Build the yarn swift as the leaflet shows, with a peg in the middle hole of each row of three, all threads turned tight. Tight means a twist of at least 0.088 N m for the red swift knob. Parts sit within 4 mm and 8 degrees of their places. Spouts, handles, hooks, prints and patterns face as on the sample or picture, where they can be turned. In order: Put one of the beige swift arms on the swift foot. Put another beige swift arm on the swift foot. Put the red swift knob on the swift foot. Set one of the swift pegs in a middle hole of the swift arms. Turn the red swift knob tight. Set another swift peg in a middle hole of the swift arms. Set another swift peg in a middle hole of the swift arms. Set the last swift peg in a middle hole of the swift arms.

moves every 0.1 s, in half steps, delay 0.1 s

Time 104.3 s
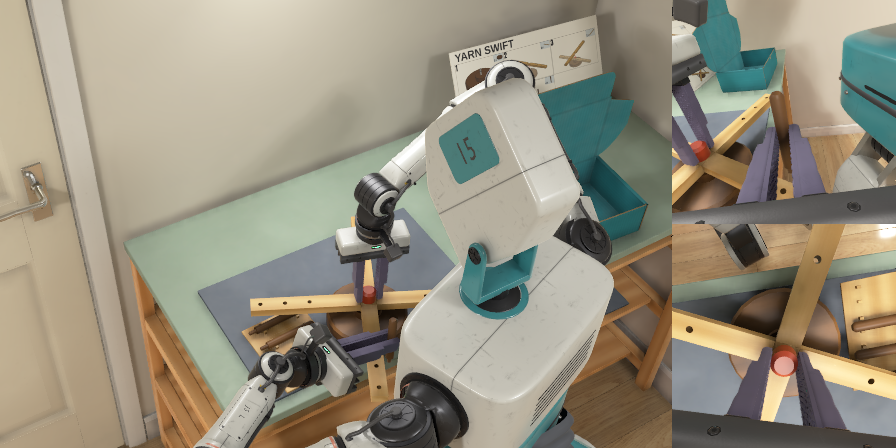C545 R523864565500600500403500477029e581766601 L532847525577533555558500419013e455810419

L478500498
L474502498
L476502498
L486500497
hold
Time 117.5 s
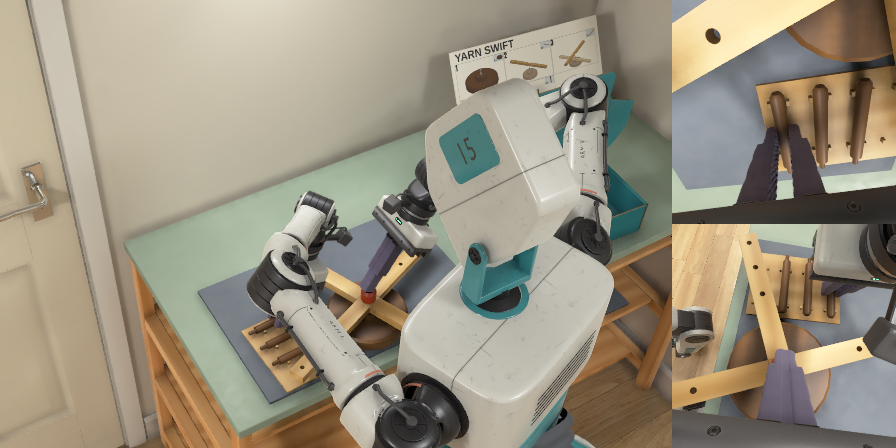C545 R521858564457586474448500585000e617778608 L478878560474595483556500417013e483786503

L502454500516496475500
L507452492518496471500
L517456487520496471500
L521458484520498471500
L523460482520498469500
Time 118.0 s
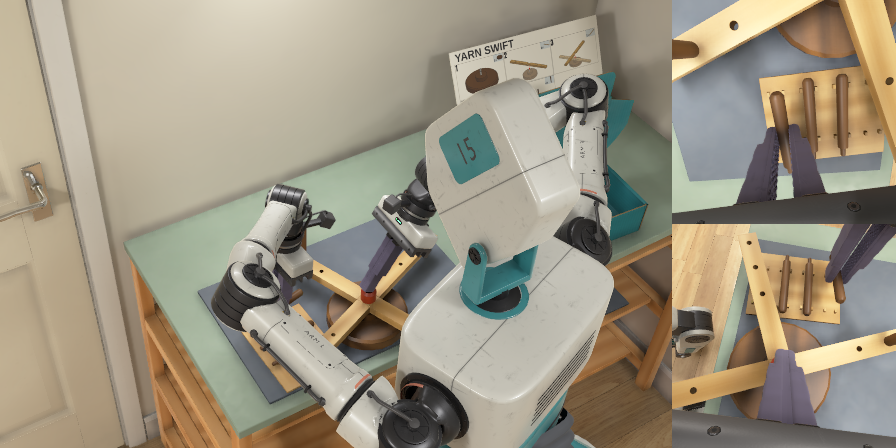C545 R521858564457586474448500585000e617778608 L480866558496600498558501419013e470779489

L524462480520496469500
L524464478520496471500
L524464478520498471500
L522464478520498469500
L520468477520496469500
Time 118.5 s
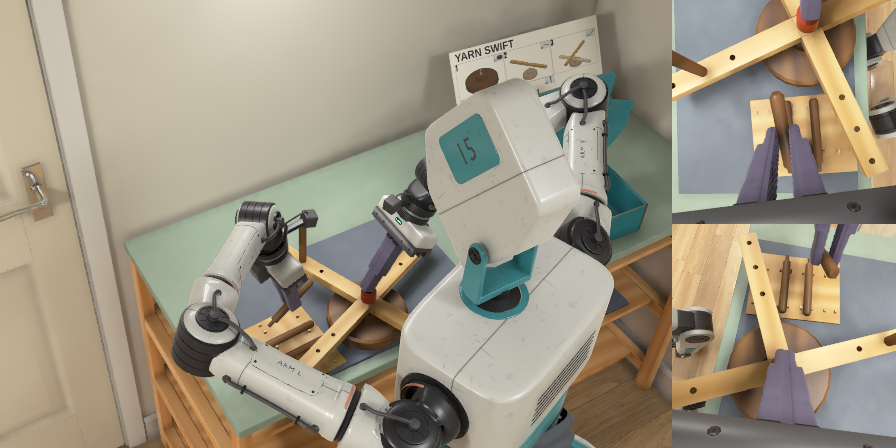C545 R521858564456586474448500585000e617778608 L487855552522596518560501420013e457779467

L518472477520496471500
L518478475520498471500
L518484475522498472500
L516492475522498472500e491538429
L516496475522498472500e496544427
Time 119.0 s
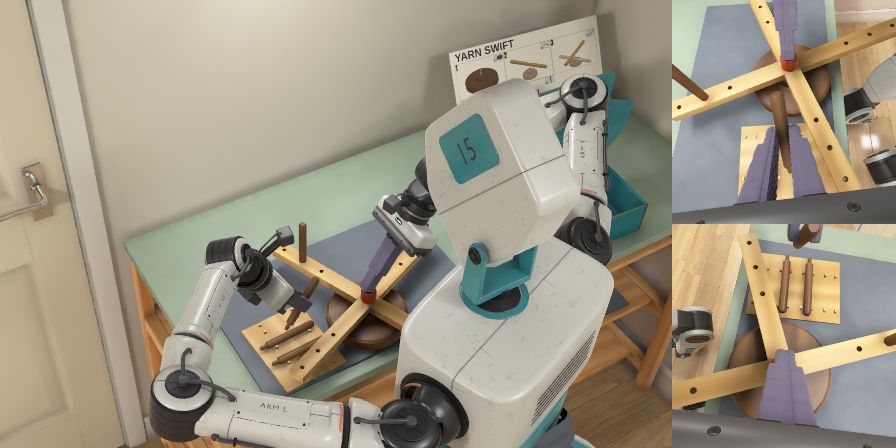C545 R521858564457586474448500585000e617778608 L492848546546580538563501422013e451788446

L516496475522496472500
L516498473522496474500
L514500473522498474500
L514500473522498472500
L514502473522498474500
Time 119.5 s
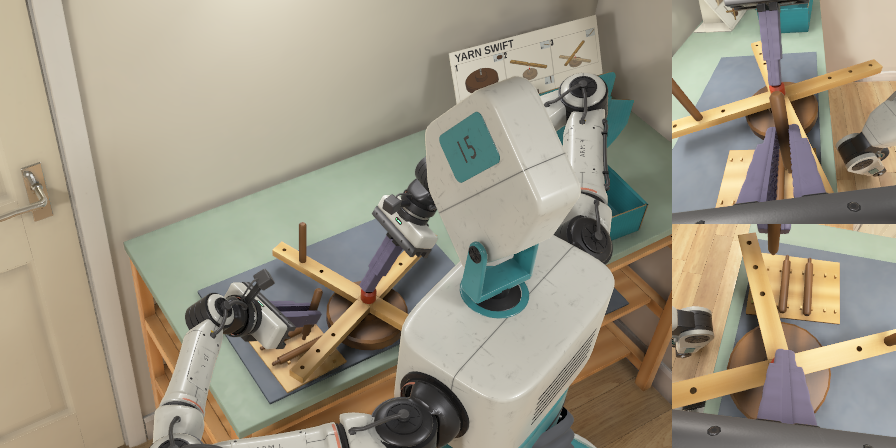C545 R521858564457586474448500585000e617777608 L496847538562556554565501424013e452801427

L512502475522496476500
L509502483516498481500
L505502488509500489500
L502502496504500494500
hold
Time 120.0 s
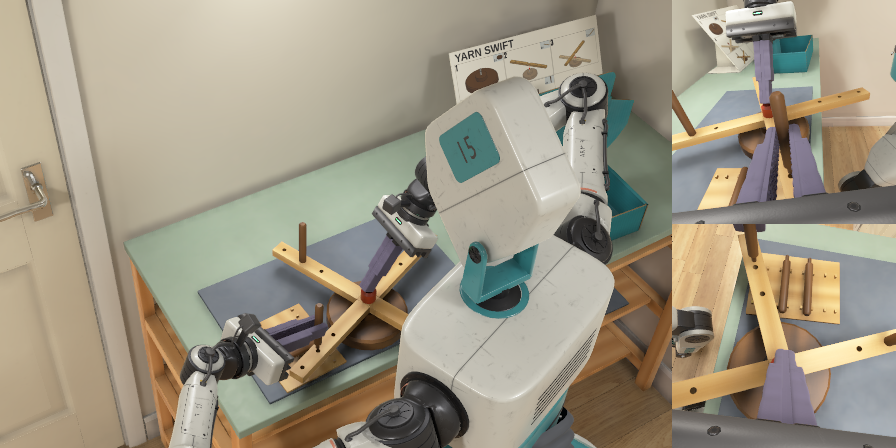C545 R521858564457586474448500585000e617777608 L499847532570534563567500426013e456811416

hold
hold
L498506502
L496510506
L498512504
L500512502
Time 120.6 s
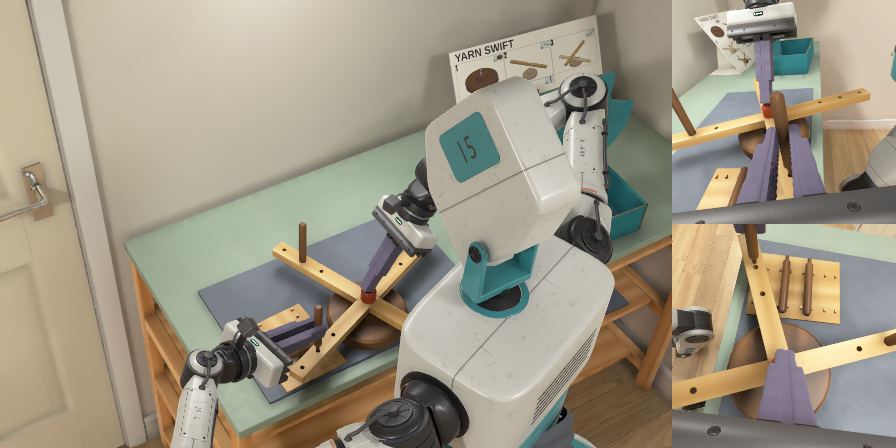C545 R521858564457586474448500585000e617777608 L499848533570532564567500426013e456812416

L500514502
L500516502
L500518500
L500518500
L498520500
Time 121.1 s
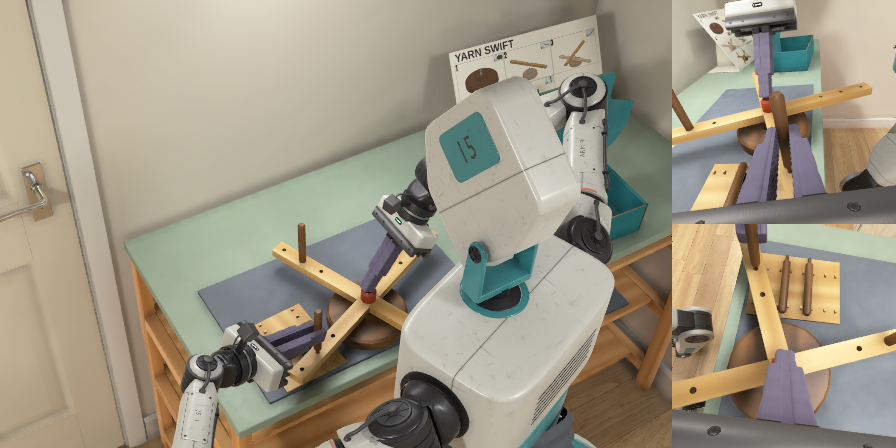C545 R521858564457586474448500585000e617777608 L499852533570532564567500426013e456814417

L498522500
L498524500
L500526500
L500526502
L500526502
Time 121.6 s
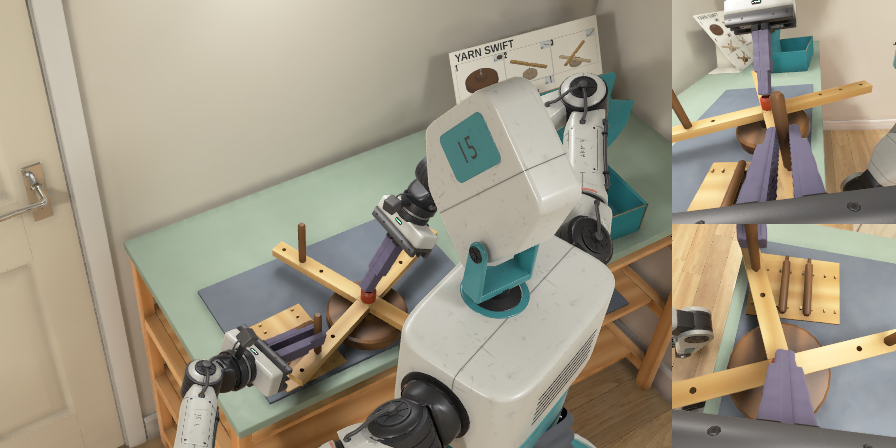C545 R521858563456586474448499585000e617777608 L499854533570531564567501426013e457816417

L500526502
hold
hold
L500512500
L498504502
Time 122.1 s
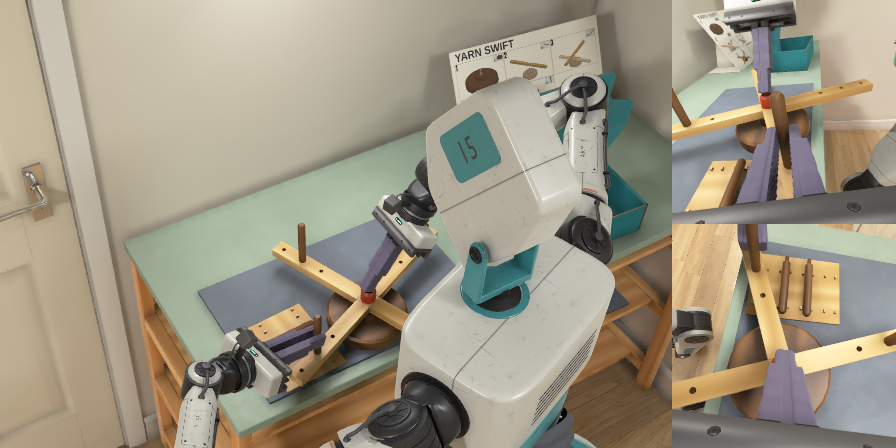C545 R521858563456586474448499585000e617777608 L499855533571531564567500426013e457816417

L491502507496498502500
L479500516498496502500e493492511
L461500537500492502500e490494525
L447502556500490502500
L446502570500488502500
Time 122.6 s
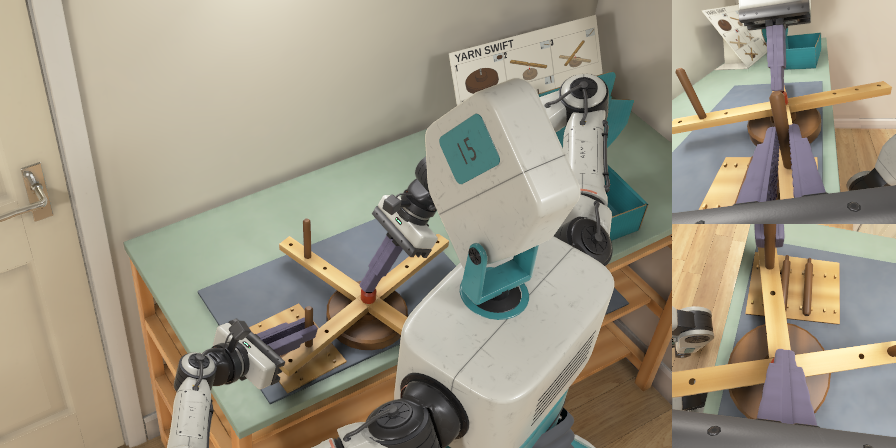C545 R521858564456586474448500585000e617778608 L494854538568532566569500428013e456815420

L454502579500488502500
L463502583500488500500
L471502588500486500500
L485500591500486500500
L495502590500488502500
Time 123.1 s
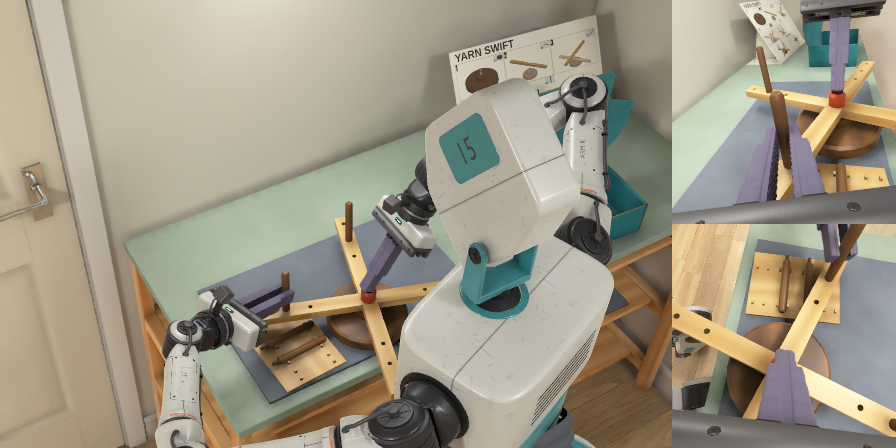C545 R521858564457586474448500585000e617778608 L483854560561532572576500435013e454818437

L505502585500488500500e503498564
L512502577500488500500
L514500555500492500500
L509500533500494500500
L505502516
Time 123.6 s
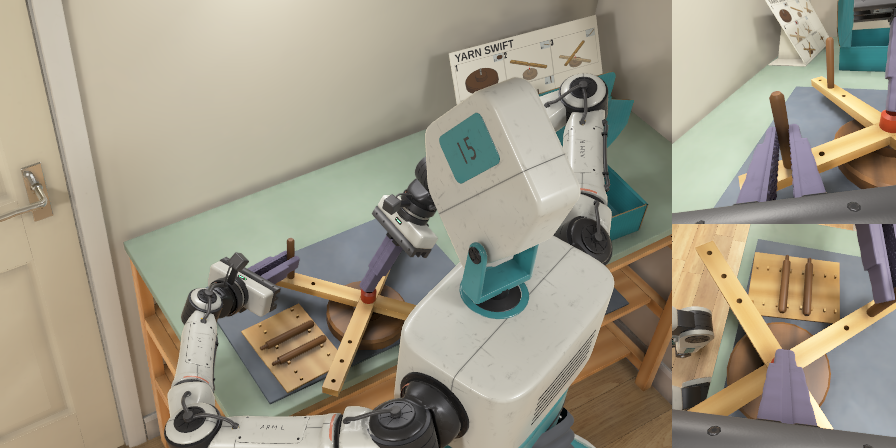C545 R521858564457586474448500585000e617778608 L486854579555533577582500442013e455818453

hold
hold
hold
L500500500500500500517
hold
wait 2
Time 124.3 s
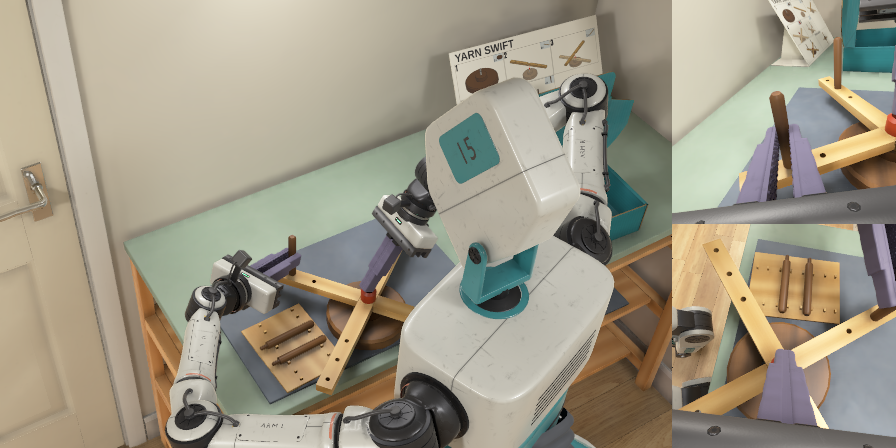C545 R521858564457586474448500585000e617778608 L486854581554533578582500443013e455818455

L498502500
hold
L498502500498500502500
L496502496496502506500
L493502489489504511500
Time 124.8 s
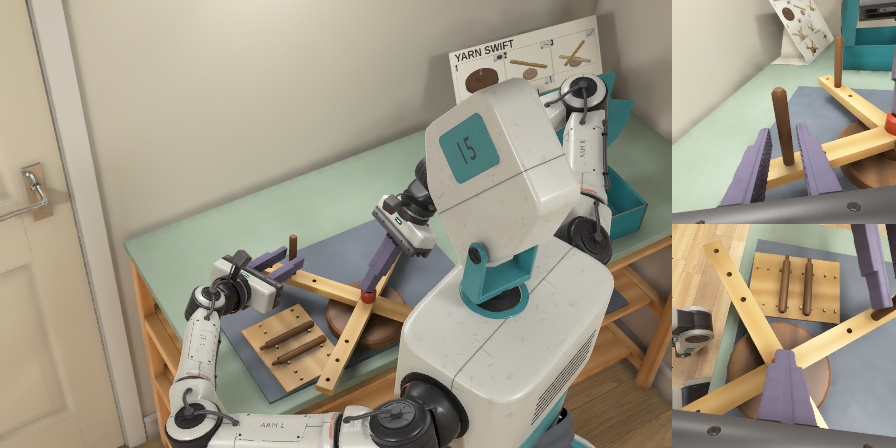C545 R521858564457586474448500585000e617778608 L486854580554534577582501443030e455817455

L487502481480506519500
L484502477476506522500
L482502475476506524500
L482502473474506526500
L482502475474506526500
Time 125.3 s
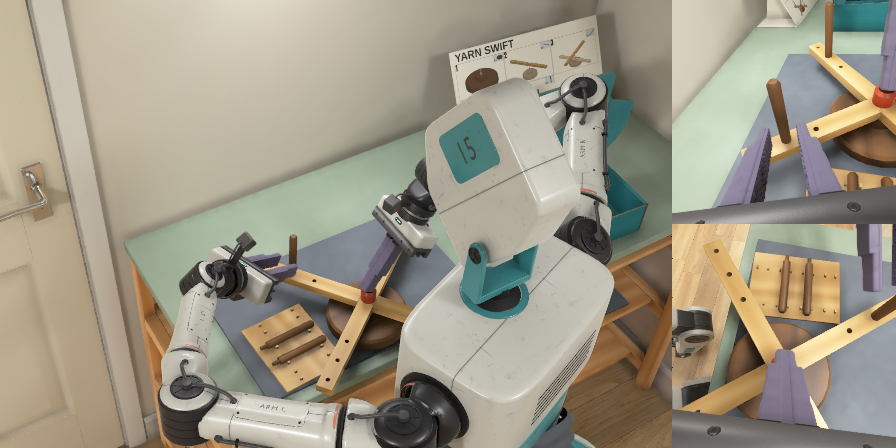C545 R521858564457586474448500585000e617778608 L482854574549557566578505438030e452802456

L488506475474508526500
L498514474474508524500e512436527
L506518474474508524500
L508520475474506526500
L508522475474506526500
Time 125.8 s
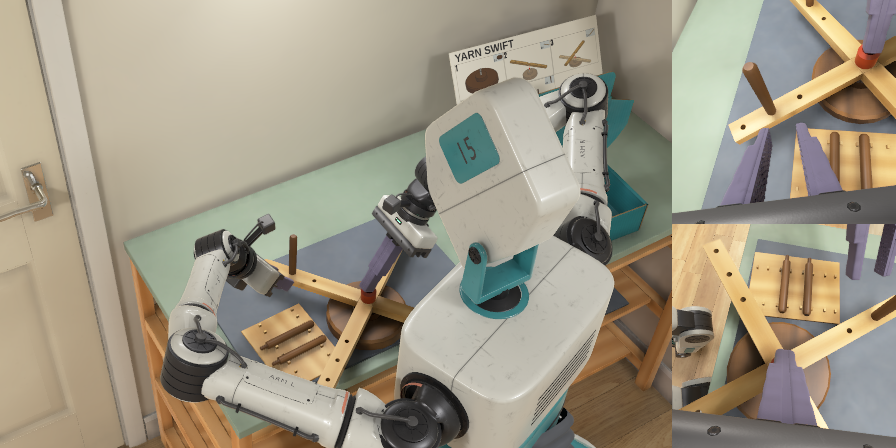C545 R521858564457586474448500585000e617778608 L481857567536581546573507432030e455785463

L508522477474506526500
L508520477474506526500
L510518475474508524500
L508518475476508524500
L508518475476506526500
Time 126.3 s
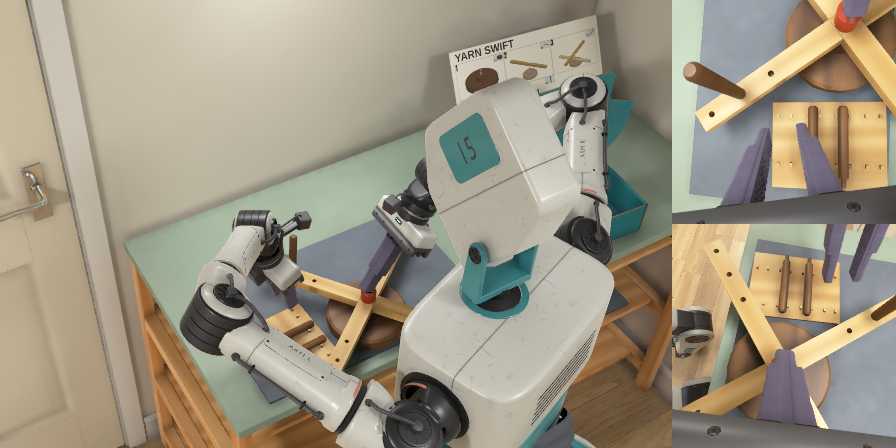C545 R521858564457586474448500585000e617778608 L483862560516596523566507425030e462772474

L508518475474506526500
L508516475474508524500e550474552
L506516476474506524500e552482552
L504516478474506526500
L501520482476508526500
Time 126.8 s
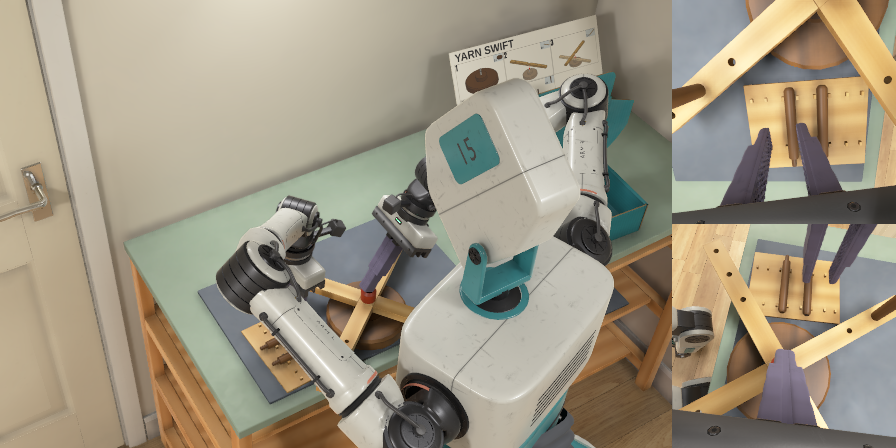C545 R521858564456586474448500585000e617778608 L485867553492600499560504420030e474765487

L497522488476506524500e536524547
L497520492480504521500e525534540
L496514498487504513500e516528527
L498508500491504507500e509518515
hold
